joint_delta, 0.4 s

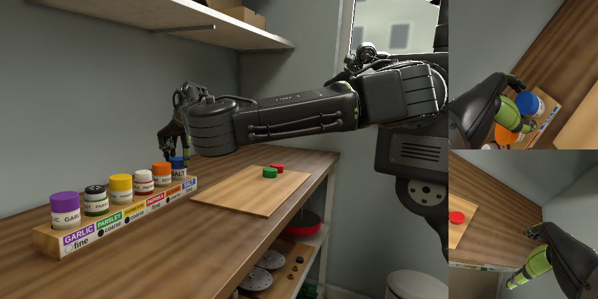R joints 87 78 -60 113 -101 85 -147, 453 -369 255, 0 -1 -100, 100 0 0, 96, tips 15 -12 123, 21 106 124, 4 106 125, -13 107 122, -28 104 102. L joints 73 47 -67 85 59 -67 32, 615 261 105, 0 0 -100, -100 10 0, 71, tips 15 -4 124, 24 -90 126, 6 -90 126, -10 -42 59, -22 -41 53. Torso joints 421. Base. Camera -132 811 333, 69 -69 -21, -70 -71 2

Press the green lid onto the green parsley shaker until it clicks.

L521494508511507468507499t500500500i500501500m500500500r500503506l500501505
